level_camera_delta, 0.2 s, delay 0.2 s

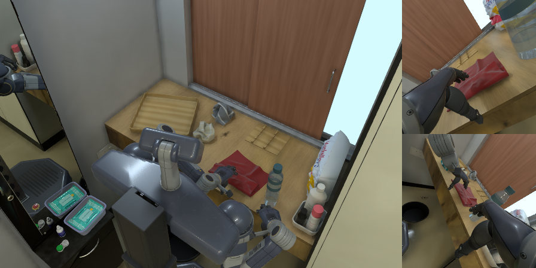R 232 1302 751, -2 98 20, -11 -20 97, 96, tips 15 -12 123, 21 106 124, 4 106 125, -13 107 122, -28 104 102. L 114 1387 1025, 18 95 24, -58 30 -76, 96, tips 15 11 123, 21 -105 124, 4 -106 126, -12 -105 121, -28 -104 102. Base. Camera 2235, -1 72 70, 100 1 0

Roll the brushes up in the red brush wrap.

R500500500 L519500526485500511500t500501500i500500500m500499500r500499500l500501501 B500500500
